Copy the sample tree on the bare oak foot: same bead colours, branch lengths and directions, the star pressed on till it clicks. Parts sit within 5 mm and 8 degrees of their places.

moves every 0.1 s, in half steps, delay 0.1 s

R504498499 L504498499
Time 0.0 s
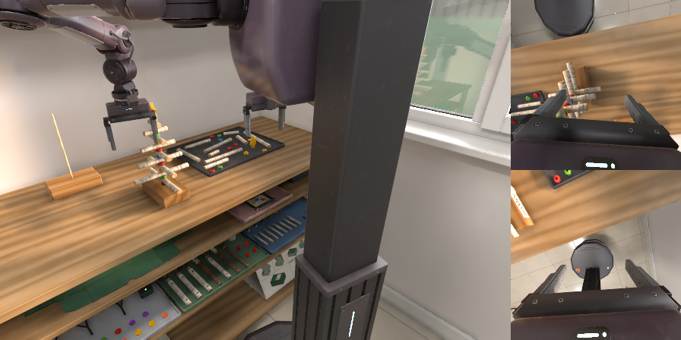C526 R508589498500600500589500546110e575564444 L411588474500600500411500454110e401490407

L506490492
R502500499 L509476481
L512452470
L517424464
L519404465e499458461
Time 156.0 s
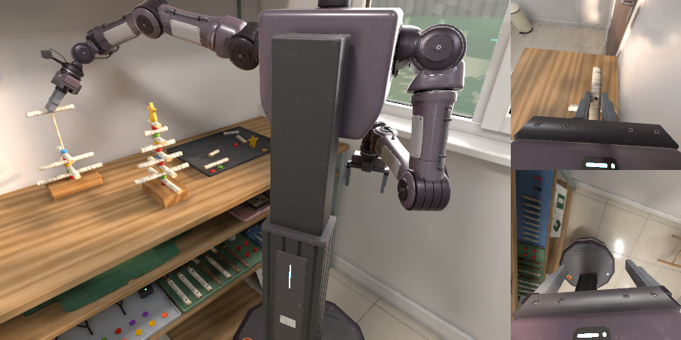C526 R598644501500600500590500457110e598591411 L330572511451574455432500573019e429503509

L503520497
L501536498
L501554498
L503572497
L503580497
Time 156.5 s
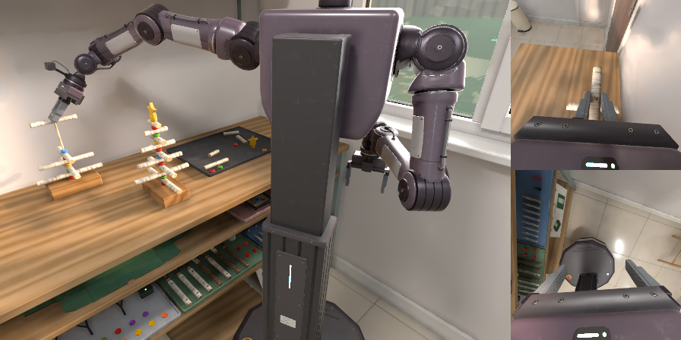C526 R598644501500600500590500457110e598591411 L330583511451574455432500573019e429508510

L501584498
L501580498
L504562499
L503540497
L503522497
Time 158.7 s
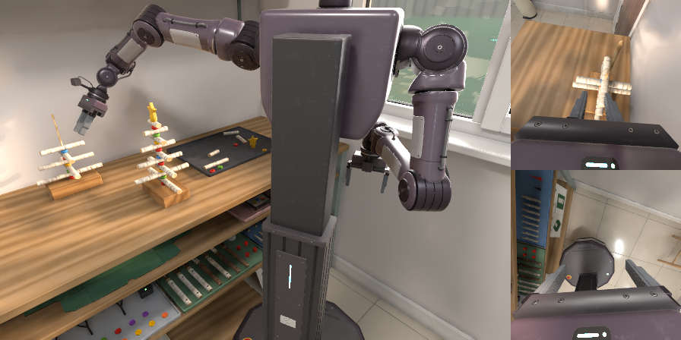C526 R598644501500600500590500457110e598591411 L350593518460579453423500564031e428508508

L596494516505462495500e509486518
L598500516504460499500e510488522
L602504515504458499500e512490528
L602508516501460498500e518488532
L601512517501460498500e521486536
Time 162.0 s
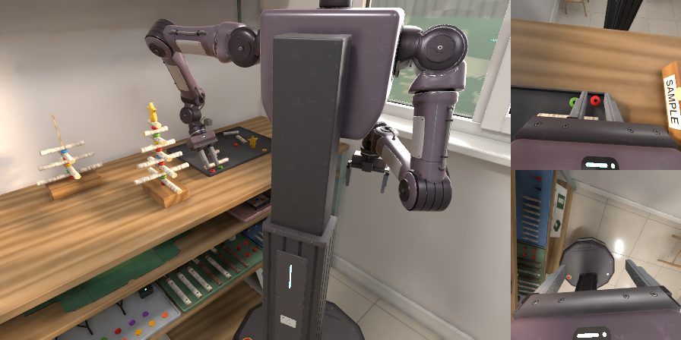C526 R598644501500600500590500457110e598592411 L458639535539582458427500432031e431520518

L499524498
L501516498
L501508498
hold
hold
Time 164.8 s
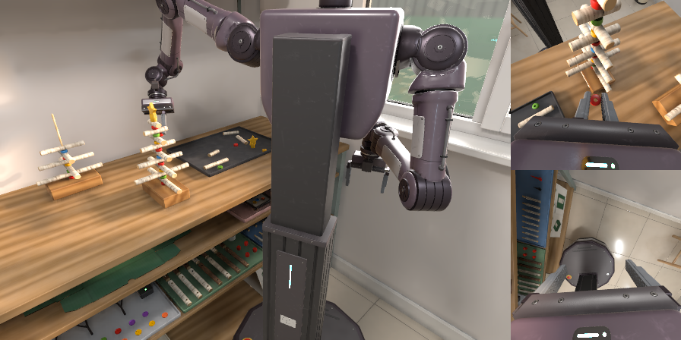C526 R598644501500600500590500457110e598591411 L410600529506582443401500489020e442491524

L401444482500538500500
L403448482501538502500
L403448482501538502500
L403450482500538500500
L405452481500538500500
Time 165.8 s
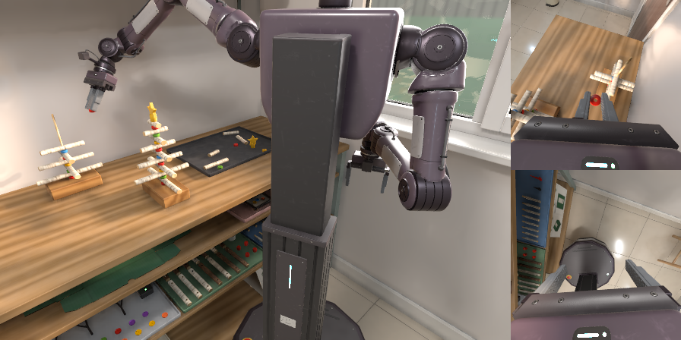C526 R598644501500600500590500457110e598591411 L356574520467582453418500557020e446484523

L423476476500538500500
L431482476502534501500
L447490476502526501500
L462496477501518502500
L477500484
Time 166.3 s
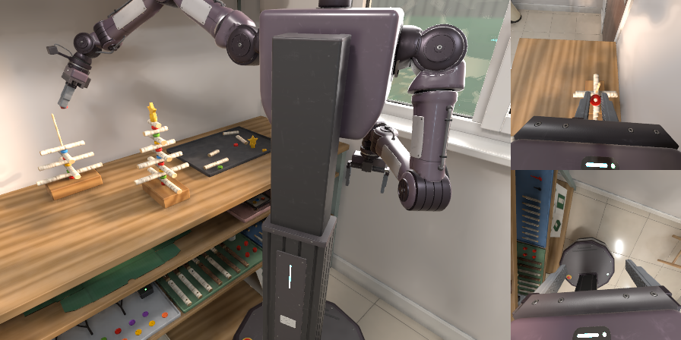C526 R598644501500600500590500457110e598591411 L337570514454582466440500580020e440484516

L488502489500502500500
L496502493
hold
hold
hold
hold
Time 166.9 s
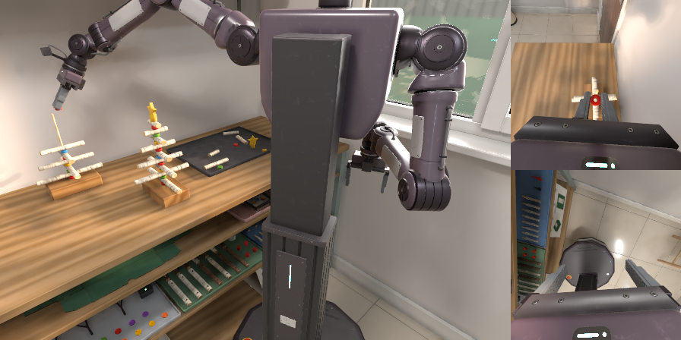C526 R598644501500600500590500457110e598591411 L335570513454582466441500581020e439486515

hold
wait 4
L489498491
L477498486
L477504484
L482506487
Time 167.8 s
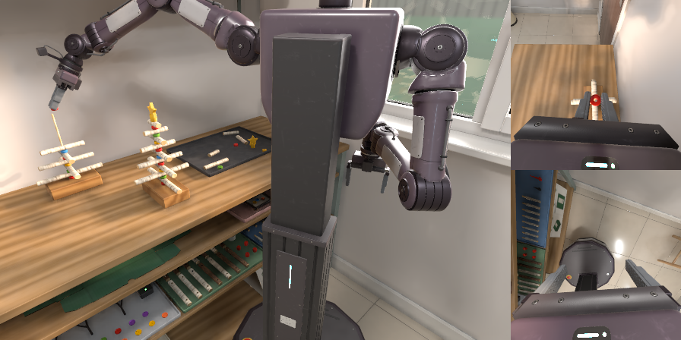C526 R598644501500600500590500457110e598591411 L331571511454582466441500580020e437489514

L491508492
L499508496
L503514497
L503520497
L501536498
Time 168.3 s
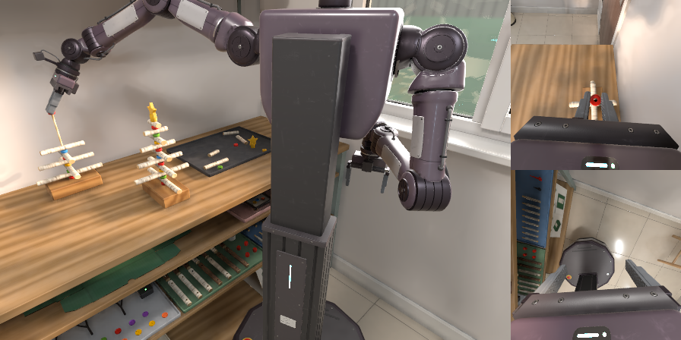C526 R598644501500600500590500457110e598591411 L330575510454582466441500581020e436492514

L501552496
L501564496
L501566498
L501568498
L501564498
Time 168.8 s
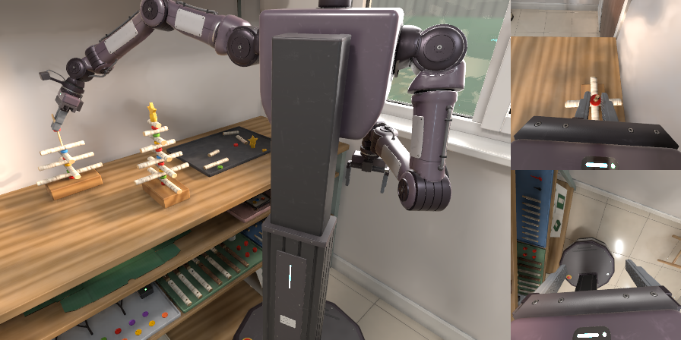C526 R598644501500600500590500457110e598591411 L330590510454582466441500581020e433500514

L501552498
L501538498
L503522497
L503510497
L501504498
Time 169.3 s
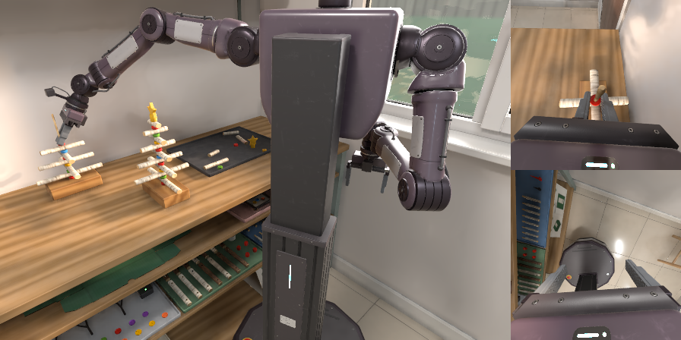C526 R598644501500600500590500457110e598591411 L330602510454582466441500581020e431509515

hold
hold
L501498498500500500512
hold
hold
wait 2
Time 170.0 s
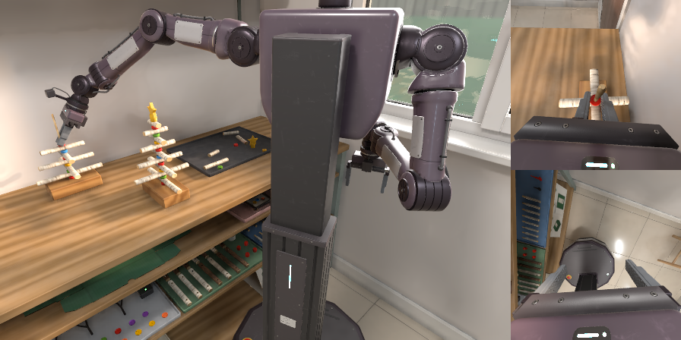C526 R598644501500600500590500457110e598591411 L330602510454582466441500581026e430510515

hold
L504494499
L517484508
L532472518
L554464530e520442513
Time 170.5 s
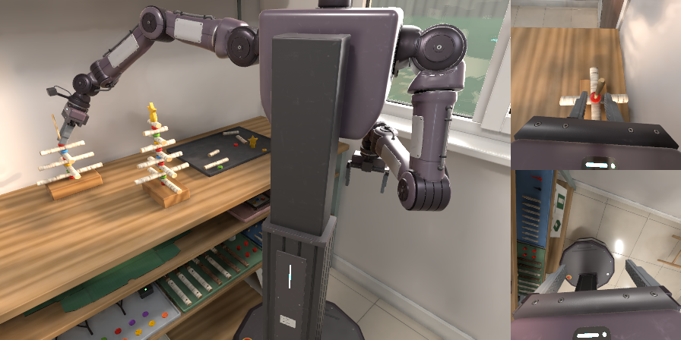C526 R598644501500600500590500457110e598591411 L333599513454582466441500581032e432505515

L573462537e529432515
L586474540503500497500e528436511
L596492539505498495500
L600504536506496492500
L601512534507496490500
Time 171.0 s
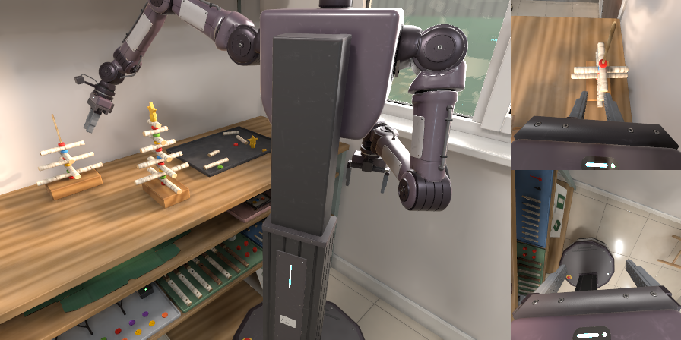C526 R598644501500600500590500457110e598591411 L357594524456584468440499580032e439487517

L601516532507498490500
L600518530505498490500
L600520530506496492500
L602524529506496492500
L599526528506496492500
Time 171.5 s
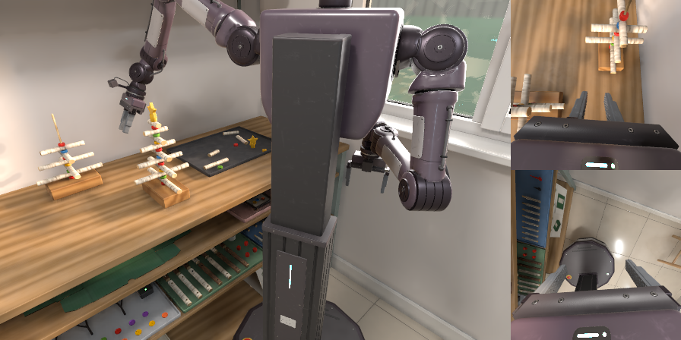C526 R598644501500600500590500457110e598591411 L384600533464589472438500578032e442481515

L598528528507496490500
L598530528507498490500
L599532526506498492500
L599534526506496492500e495518510
L597536526506496492500
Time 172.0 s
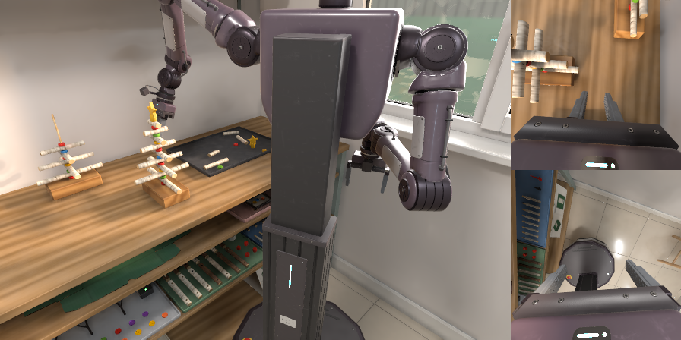C526 R598644501500600500590500457110e598592411 L411609541472593477436500577032e441482515

L596538524506498492500
L596538524508498491500
L595540525508498491500
L595542525506498492500
L594546523506496492500
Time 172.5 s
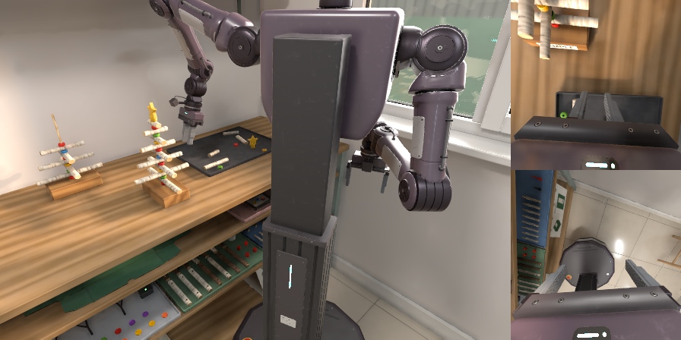C526 R598644501500600500590500457110e598592411 L437620549480596482434500575032e437494518

L592550524508496491500
L585552521508498491500
L578550519507498494500
L560542514505498495500
L544534508
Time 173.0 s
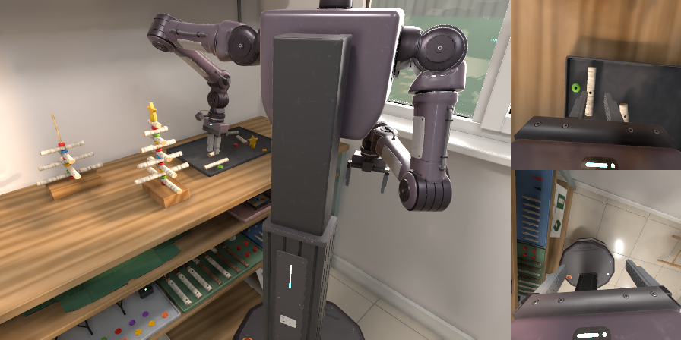C526 R598644501500600500590500457110e598592411 L459634555487598487432500573032e432519519

L526522505
L515512502502500499500
hold
hold
L501498496
hold
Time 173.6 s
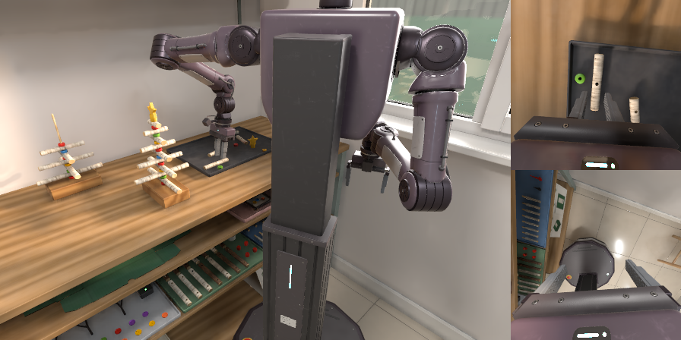C526 R598644501500600500590500457110e598592411 L463637557487598488432500573032e432528518

hold
hold
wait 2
L499512498
L498524499
L498528499
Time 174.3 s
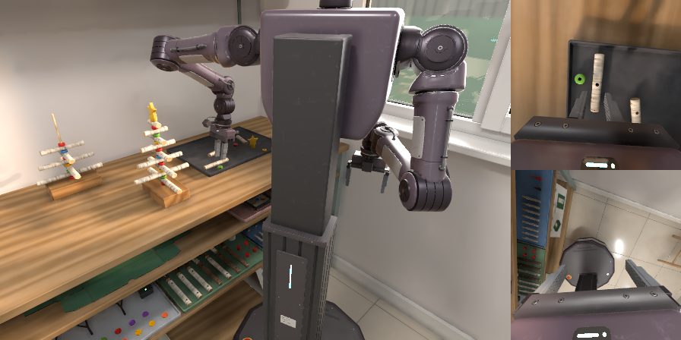C526 R598644501500600500590500457110e598592411 L463640556487598488432500573032e432531518

L499524498
L501516498
L502506499
L501502498
hold
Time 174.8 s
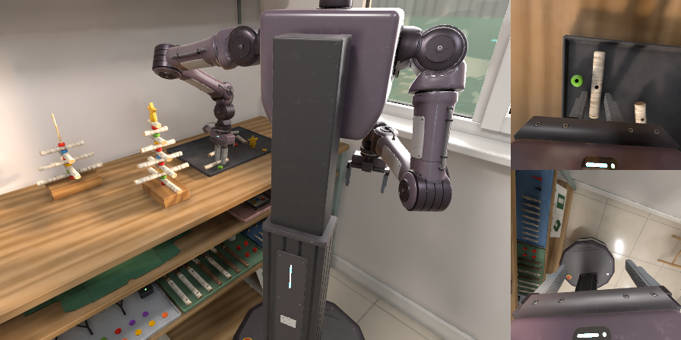C526 R598644501500600500590500457110e598592411 L463645557487598488432500573032e433535517

L499498498
hold
hold
hold
L501498498500500500469
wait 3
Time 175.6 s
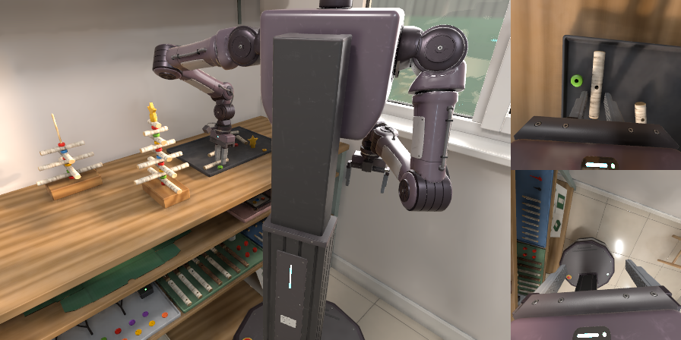C526 R598644501500600500590500457110e598592411 L462645557487598488432500573032e433535517

hold
hold
hold
hold
L499486498
L499464498
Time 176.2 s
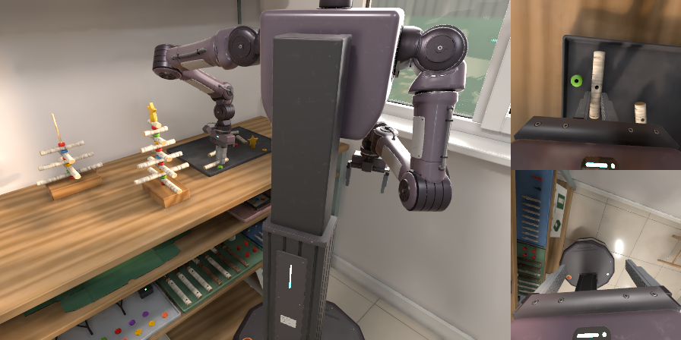C526 R598644501500600500590500457110e598592411 L462644557487598488432500573019e433534518

L484440496
L462422492
L442416487
L430418480
L420422475500506500500
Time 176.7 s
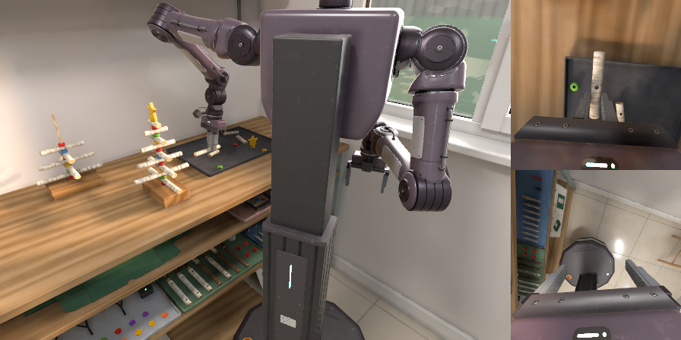C526 R598644501500600500590500457110e598592411 L451624554487598488432500573019e436499520

L415428472500518500500
L411434471500528500500
L411438471500534500500
L410440469500534500500
L410442468500536500500
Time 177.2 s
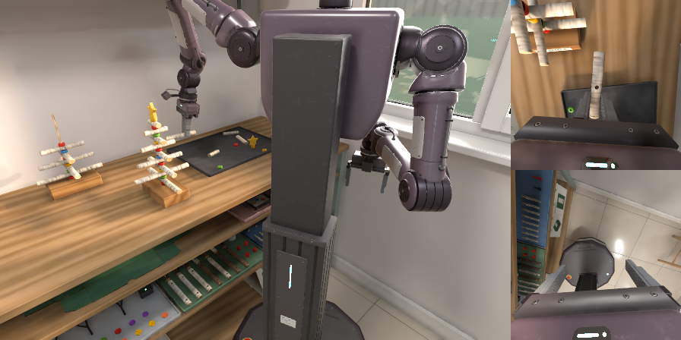C526 R598644501500600500590500457110e598592411 L429608548485599491450500587019e442479512

L410444468500536500500
L408446468501538502500e525464478
L407448466501538502500e520470484
L409450466500538500500e514480484
L411452465500538500500e506488486
